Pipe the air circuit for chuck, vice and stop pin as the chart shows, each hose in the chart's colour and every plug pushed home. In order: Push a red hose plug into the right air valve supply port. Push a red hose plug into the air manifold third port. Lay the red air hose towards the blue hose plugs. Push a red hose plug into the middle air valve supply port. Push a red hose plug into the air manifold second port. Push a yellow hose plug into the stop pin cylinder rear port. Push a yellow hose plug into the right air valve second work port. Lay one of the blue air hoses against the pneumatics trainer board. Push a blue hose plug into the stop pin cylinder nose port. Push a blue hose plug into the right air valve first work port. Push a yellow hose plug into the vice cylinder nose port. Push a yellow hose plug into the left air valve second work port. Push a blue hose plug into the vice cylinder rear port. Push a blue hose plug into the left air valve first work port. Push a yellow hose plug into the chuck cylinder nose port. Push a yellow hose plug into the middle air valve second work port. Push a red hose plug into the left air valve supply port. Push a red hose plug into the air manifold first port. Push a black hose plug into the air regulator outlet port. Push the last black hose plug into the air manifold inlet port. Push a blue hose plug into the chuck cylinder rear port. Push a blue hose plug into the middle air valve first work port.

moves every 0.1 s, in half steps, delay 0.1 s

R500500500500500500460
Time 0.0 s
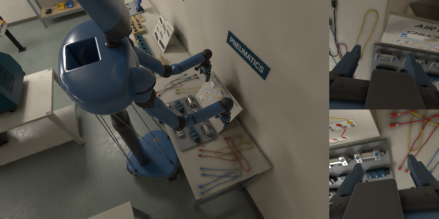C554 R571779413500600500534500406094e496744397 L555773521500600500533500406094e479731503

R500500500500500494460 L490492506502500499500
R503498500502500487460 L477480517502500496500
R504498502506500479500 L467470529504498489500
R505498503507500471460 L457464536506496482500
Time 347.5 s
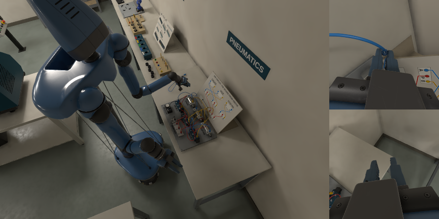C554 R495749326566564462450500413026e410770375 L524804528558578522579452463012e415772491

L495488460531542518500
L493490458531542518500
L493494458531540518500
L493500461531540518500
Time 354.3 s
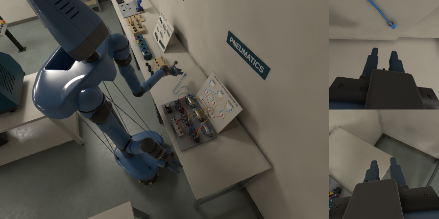C554 R495749326566564462450500413026e410770375 L512811581567560544452489587027e418772496

L510560533486478483500
L507540518492490494500
L505518506
hold
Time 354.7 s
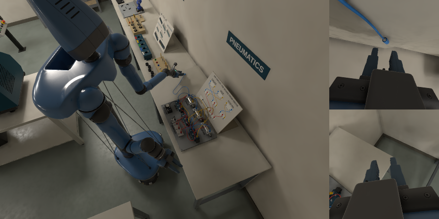C554 R495749326566564462450500413026e410770375 L514821586567558547442500582027e422771500

hold
L500500500
hold
L501502502500496500492
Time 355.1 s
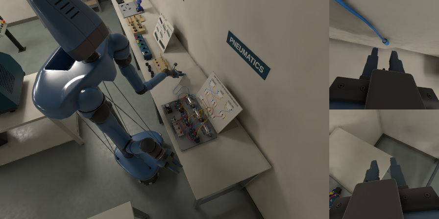C554 R495749326566564462450500413026e410770375 L514821586567558547443500582027e422771500

L507504505500486500500
L509506508502480499500
L507504508500486497500
L501502504
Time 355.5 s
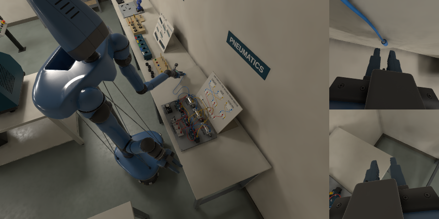C554 R495749326566564462450500413026e410770375 L515822588562557554434500575019e424771501

hold
hold
hold
L496486495512510511508
L495472491525522523500
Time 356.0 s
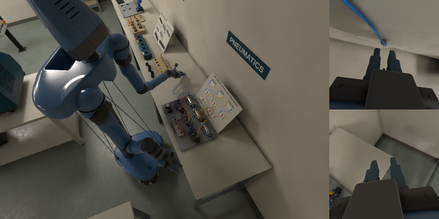C554 R495749326566564462450500413026e410770375 L515822588562557554435499576019e423771500

L495470491536534535500
L496474493546542545500
L498482494553548549500
L499488496556552552500
